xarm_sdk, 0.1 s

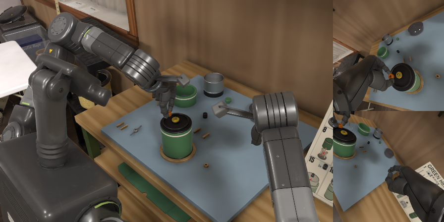R 449 -280 186, -1 0 -100, 88 47 -1, 0, tips 33 78 95, 29 109 121, 5 40 64, -10 38 59, -22 37 54. L 431 26 164, 0 0 -100, -91 -42 0, 5, tips 16 -32 124, 15 -61 126, 6 -44 67, -10 -42 59, -22 -40 54. Base. Camera -84 -587 745, 52 62 -59, 74 -67 -6
right.set_servo_cartesian([449.1, -280.0, 185.6, -179.7, -0.3, 118.3])
right.set_gripper_position(0)
right.move_thumb(32.5, 77.8, 94.6)
right.move_index(28.7, 109.5, 120.9)
right.move_middle(5.1, 40.2, 64.2)
right.move_ring(-9.8, 37.7, 58.8)
right.move_little(-21.9, 37.4, 54.2)
left.set_servo_cartesian([430.9, 26.4, 163.9, -179.8, 0.2, -65.0])
left.set_gripper_position(47)
left.move_thumb(15.6, -32.3, 124.0)
left.move_index(15.4, -61.0, 125.6)
left.move_middle(6.4, -44.3, 67.2)
left.move_ring(-10.3, -41.6, 59.4)
left.move_little(-21.5, -40.4, 54.0)
base.move(0.0, 0.0, 0.0)

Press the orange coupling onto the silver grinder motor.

right.set_servo_cartesian([449.2, -279.7, 185.6, -179.7, -0.3, 118.3])
right.move_thumb(33.0, 77.8, 94.4)
right.move_index(28.8, 110.1, 120.9)
right.move_middle(5.1, 40.2, 64.1)
right.move_ring(-9.9, 37.1, 59.0)
right.move_little(-21.6, 37.6, 54.6)
left.set_servo_cartesian([439.2, 37.8, 168.5, -179.9, 0.3, -68.8])
left.set_gripper_position(0)
left.move_thumb(16.3, -36.4, 123.0)
left.move_index(16.0, -56.0, 124.3)
left.move_middle(6.3, -44.4, 67.5)
left.move_ring(-10.4, -41.5, 58.8)
left.move_little(-21.2, -40.5, 53.6)
base.move(0.2, -0.1, 0.0)
